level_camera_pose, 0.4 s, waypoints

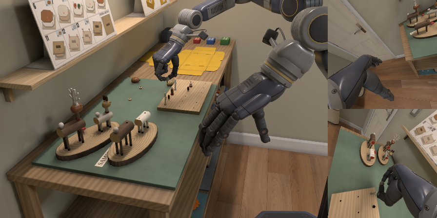R -6 434 1076, -6 100 -5, -79 -7 -61, 3, tips 18 33 106, 19 58 108, 6 45 65, -10 41 58, -22 41 53. L 123 331 513, 0 100 0, 99 0 12, 96, tips 15 12 123, 21 -106 124, 4 -106 125, -13 -107 122, -28 -104 102. Base. Camera 565, -2 45 89, 100 3 0
R498609519494600495421493439003t500500500i500500500m500500500r500500500l500500500 L531583378500600500599500512096t500500500i500500500m500500500r500500500l500500500 B500500500

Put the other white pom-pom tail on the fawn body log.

R483609486494600495421492439000t500503499i500497498l501499500
